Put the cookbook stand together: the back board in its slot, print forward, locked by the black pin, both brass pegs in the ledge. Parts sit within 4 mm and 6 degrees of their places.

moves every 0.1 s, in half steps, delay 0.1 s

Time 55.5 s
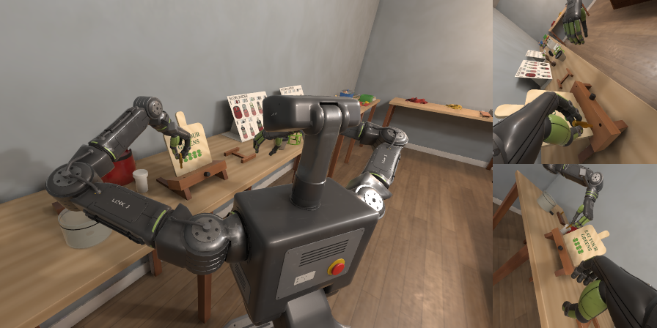C527 R525594474474594524403476489047t515516624i521577626m504577625r487578621l473580609e630562440 L449593450493599509432502426004t515462624i523441625m507444625r490457556l478458551e411574365

L582500583496504489500
L572504589496506491500
L561506593494506490500
L549510585496504491500
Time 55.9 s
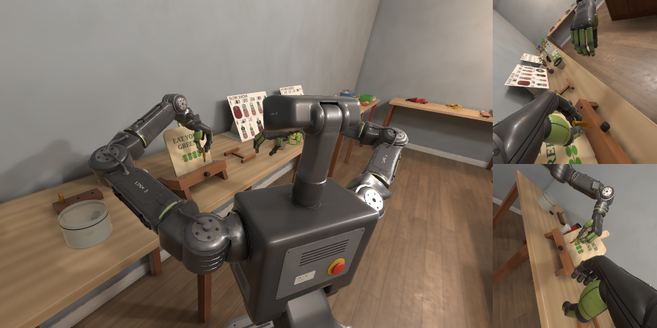C527 R525594474474594524403476489047t515516624i521577626m504577625r487578621l473580609e630562440 L466595470501600504430503429004t515462624i523441625m507444625r490457556l478458551e423572386

L540510573497502492500
L525514562497502492500
L514516549498502495500
L504516533499502497500
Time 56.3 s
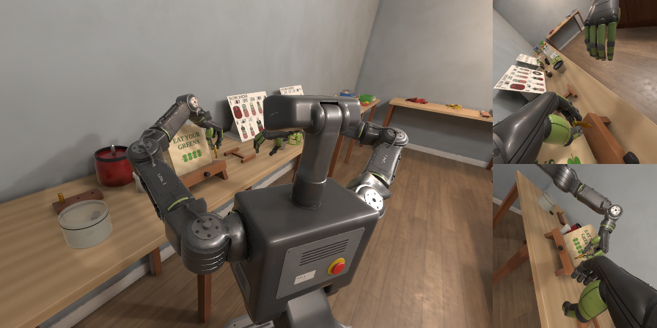C527 R525594474474594523404476489047t515516624i521577626m504577625r487578621l473580609e630562440 L473598484506600501429505430004t515462624i523441625m507444625r490457556l478458551e436574399

L497514519
L497506505501500498500
L498500499
hold
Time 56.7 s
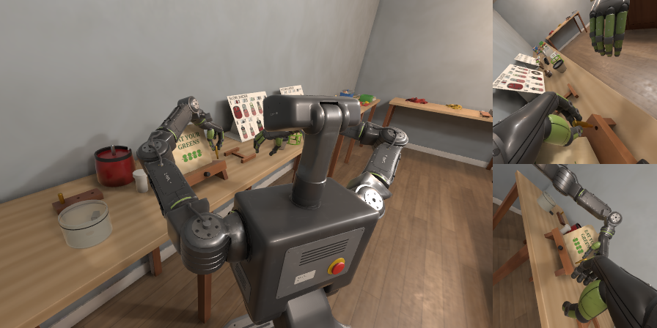C527 R525594474474594523404476489047t515516624i521577626m504577625r487578621l473580609e630562440 L473600487508600500428506430004t515462624i523441625m507444625r490457556l478458551e439575401

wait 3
L497498496
L496498496
hold
L499496497
